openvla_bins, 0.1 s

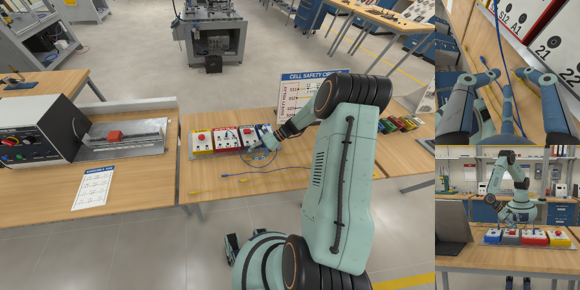R 180 43 774, -72 54 44, 65 29 70, 31, tips 0 -22 147, 21 12 147, -20 12 147. Base. Camera 715, 0 -58 -81

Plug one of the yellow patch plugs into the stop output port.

128 129 130 128 128 128 41 128 128 128 128 128 128 128 128 128 128 128 128
